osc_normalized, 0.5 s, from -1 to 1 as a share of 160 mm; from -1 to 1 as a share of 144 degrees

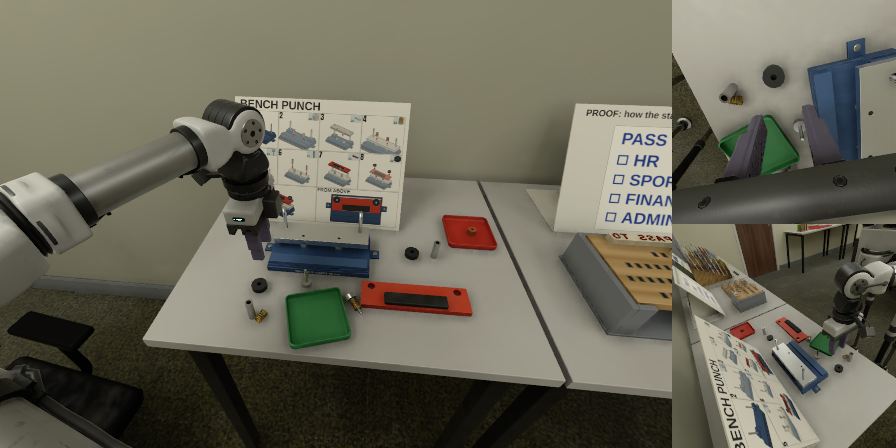R 657 176 118, 1 -1 -100, 100 -2 1, 36. Base. Head 5 40. Camera 255 7 516, 76 6 -64, 8 -100 0

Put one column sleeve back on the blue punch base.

[-0.398, 0.082, -0.160, 0.000, 0.000, 0.000, 0.35, 0.000, 0.000, 0.000, 0.000, 0.000]
